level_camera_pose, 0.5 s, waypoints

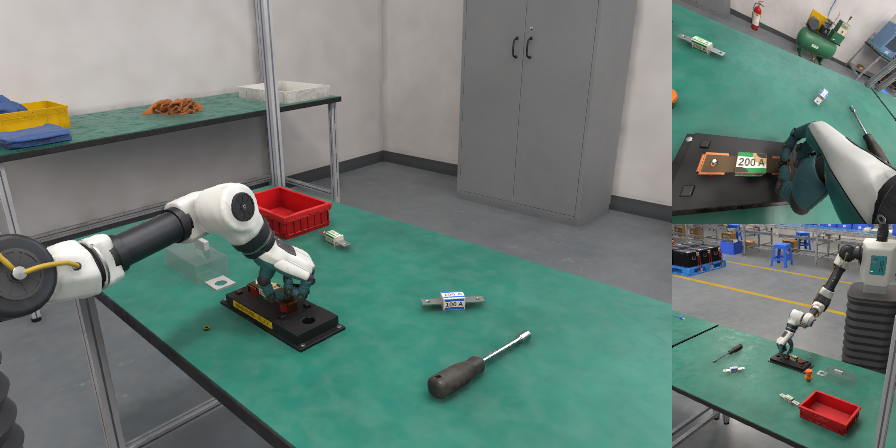R -104 472 888, -13 98 13, 95 8 31, 0, tips 15 37 106, 21 57 108, 7 43 66, -9 40 59, -21 39 54. Base. Camera 513, -1 35 94, 100 4 0
R474618472487598513595508531000t500500500i500500500m500500500r500500500l500500500 B500500500

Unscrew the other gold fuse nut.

R474618472487598514542493590000t505512493i499488492m500501496r499500498l500501498
